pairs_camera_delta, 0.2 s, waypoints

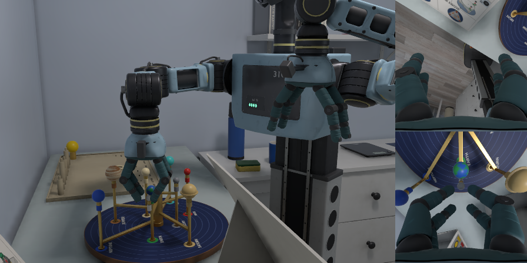R -108 131 809, 0 98 21, 100 1 -5, 19, tips 18 -18 131, 19 18 131, -19 17 131, -19 -17 131. L 206 -7 711, 0 98 21, -70 -15 70, 112, tips 19 66 131, 19 -66 131, -19 -66 131, -19 66 131. Base. Camera 448, 0 -98 -21

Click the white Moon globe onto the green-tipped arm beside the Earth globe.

R: position x=+0 y=-2 z=-1 grip=-1 thumb thumb_x=+0 thumb_y=+0 thumb_z=+0 index index_x=+0 index_y=+0 index_z=+0 middle middle_x=+0 middle_y=+0 middle_z=+0 ring ring_x=+0 ring_y=+0 ring_z=+0 | L: position x=+0 y=+0 z=+0 rotation rx=+0.0 ry=+0.0 rz=-0.1 | base forward=+0 left=+0 turn_left=+0.0
